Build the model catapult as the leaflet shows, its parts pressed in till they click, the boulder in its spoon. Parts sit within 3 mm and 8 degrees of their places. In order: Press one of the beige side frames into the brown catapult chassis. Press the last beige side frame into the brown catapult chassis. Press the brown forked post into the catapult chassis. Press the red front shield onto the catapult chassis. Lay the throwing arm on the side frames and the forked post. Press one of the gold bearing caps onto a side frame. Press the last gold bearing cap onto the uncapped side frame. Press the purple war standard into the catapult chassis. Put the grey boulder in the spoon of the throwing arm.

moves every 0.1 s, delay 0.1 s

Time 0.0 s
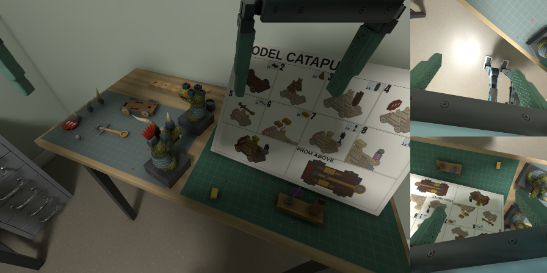C547 R525531300500600500400500500110e596495277 L413538313499600500600501501110e375491246

hold
R500498500e500502502 L500498500
R500494500e499506507 L500493500e502491498
R500488499e498505510 L500487500e503484497
R500482499e497500509 L500482500e503479496
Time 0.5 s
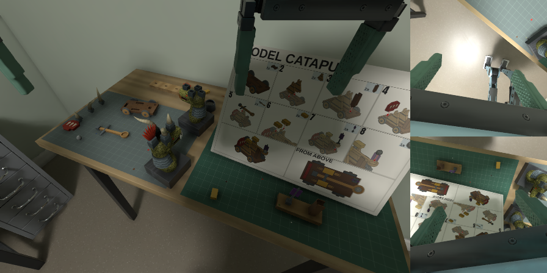C547 R525531300500600500400500500110e596498279 L413538313499600500600501501110e376492246

R500478500501500500500e496495507 L500479499501500500500e504476496
R500474500e494492506 L500474499e505474496
R500474499e494489504 L500474499e505475497
R500478499e496487502 L500477500e504477498
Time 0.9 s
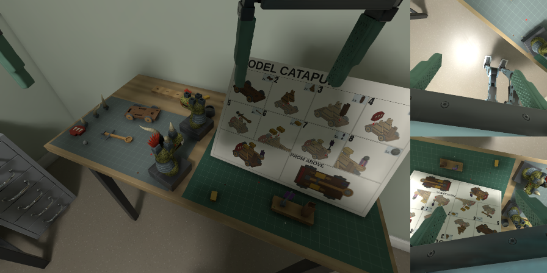C547 R525529302500600501400500500110e594505285 L413536315500600502600500501110e378490246

R500481500e497487501 L500481500e503478498
R500480500e497486500 L500480500e503477498
R500479500e497484499 L500479499e503476497
R500478500501500500500e497483498 L500477499501500500500e503475496
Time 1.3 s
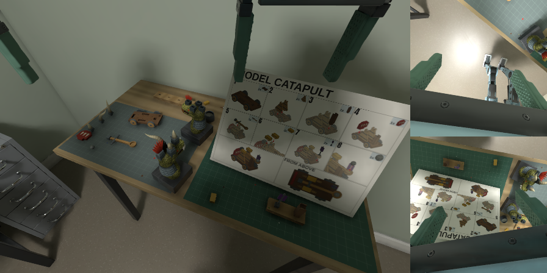C547 R525529305500600501400500500110e592509288 L413536319500600501600500501110e379489249

R500478499e497482497 L500477500e504475497
R500479499e498482496 L500479500e504476497
R500480499e498482496 L500480499e504477497
R500481500e498482495 L500481499e503477497
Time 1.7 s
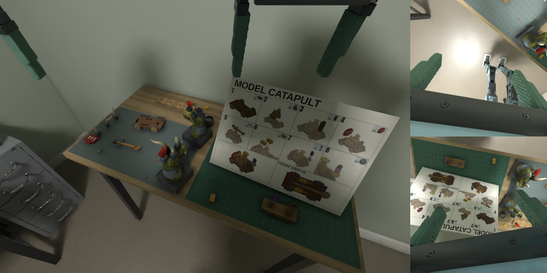C547 R525530310500600501400500500110e591512292 L413537323499600502600500501110e381489252

R500480500e498479493 L500480499e504475497
R500478499501500500500e498477490 L500478500e506473496
R500478499e497478489 L500478500e507474496
R500480500e496479488 L500480500e508476496
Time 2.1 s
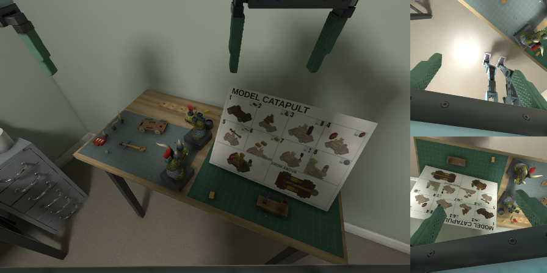C547 R525532318500600502400500500110e590514297 L413539331500600502600500501110e383490259

R500484502499500500500e496480487 L500484501e509478497
R500489503e496483486 L499490502499500500500e510483499
R500495503499500500500e496490489 L499497503e508491502
R500502503498500500500 L500503503499500500500
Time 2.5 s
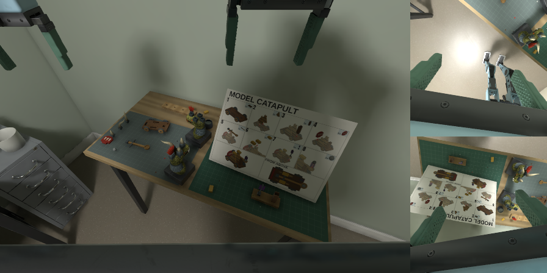C547 R525535330500600501400500500110e588516303 L413542343500600501600500501110e387490269

L500505502
R500501501
L500494499501500500500
R500496498
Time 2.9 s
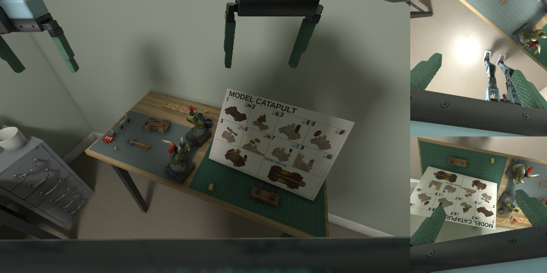C547 R525538332500600499400500500110e588516303 L413545345500600500600500501110e388491272

L500499498
L497506495500498500500e492504496
L492514489500496500500e482511492
L487523481500494500500e475513484
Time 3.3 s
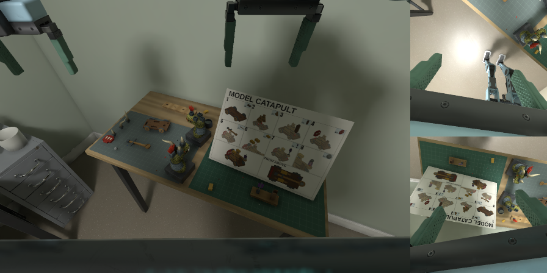C547 R525538332500600499400500500110e587516303 L412547343499600500600501503110e387492271

L483530473501491500500e471514478
L481537468500489500500e470516475
L479543465500489500500
L478544465500489500500
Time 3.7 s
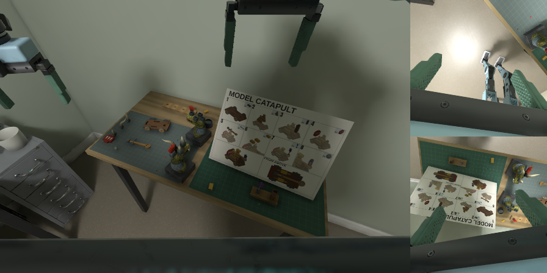C547 R525537333500600499400500500110e587516304 L404562332499600500599501517110e375499263

L478544465500488500500
L478544465500488500500
L478543465500489500500e478532469
L481537470500490500500
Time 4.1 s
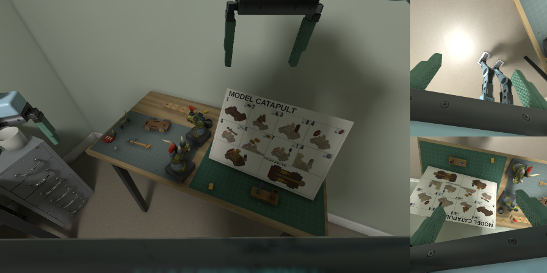C547 R525537333500600499400500500110e587516303 L394582317499600500594500534110e362511250

L485529476500492500500
L487526479499493500500
L489524481499494500500e491532479
L491521484500495500500e498509485
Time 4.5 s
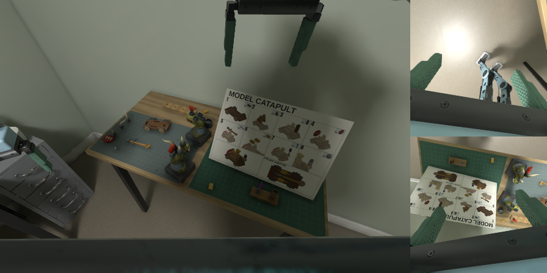C547 R525537333500600499400500500110e587516303 L387596306500600500589500546110e355527238

L492517486500496500500e502486489
L492519485499495500500e503481492
L491515486500495501500e504480493
L487523480500494500500
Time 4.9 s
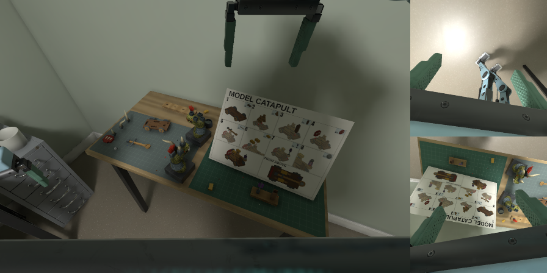C547 R525537332500600500400500500110e587516303 L383604299500600500585500552110e354526232

L482536472500491500500
L480540468500489500500
L482538469500490500500
L488531475500491500500
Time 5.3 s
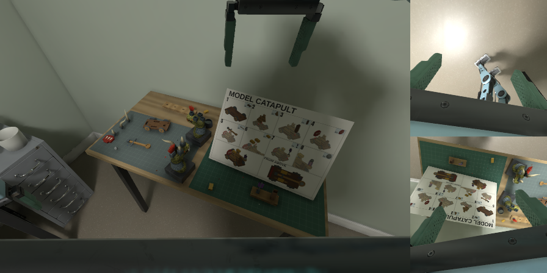C547 R525537333500600499400500500110e588516303 L375619287500600500577500564110e356519229

L497523481500493500500
L508513489500495500500
L519503497500496500500
L530494504
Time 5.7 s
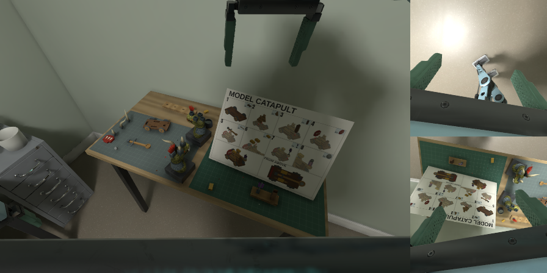C547 R525537332500600500400500500110e588516303 L376628280500600500570500571110e356519229

L541486510
L548481514
L551479516500499500500
L550479516
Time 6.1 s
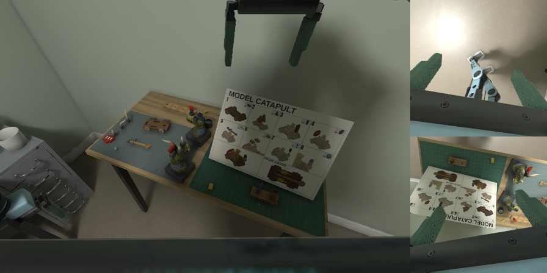C547 R525537333500600500400500500110e587516303 L394621285500600500569500572110e354527231

L546480515e502582518
L544482514e512581530
L547482514e523573544
L548481514e530557553
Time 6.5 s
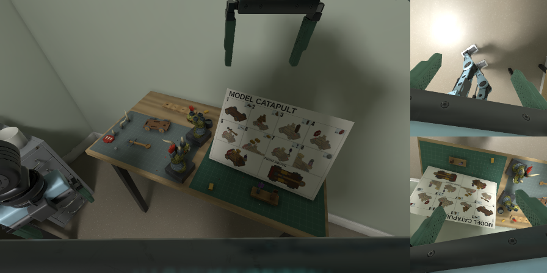C547 R525537332501600499400501500110e588516303 L415613291500600500569500573110e355559239

L542482514e528531552
L535487510e522510545
L526490507e516499534
L518492506e511495524
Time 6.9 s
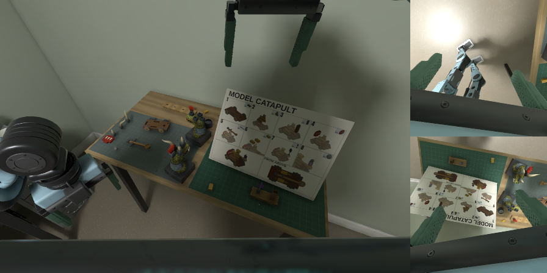C547 R525537332500600499400500500110e587516303 L432606296500600500569500572110e366575261

L510496503e506496512
hold
hold
hold
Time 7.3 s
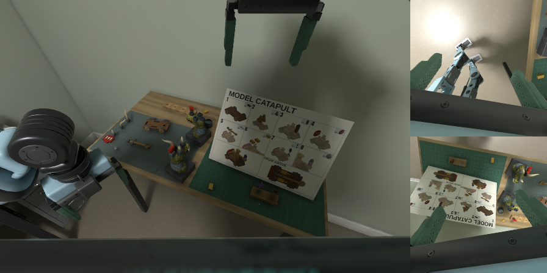C547 R525537333500600500400500500110e587516303 L436604298500600500569500572110e370574268

hold
Le496490502
Le493480503
Le493477502
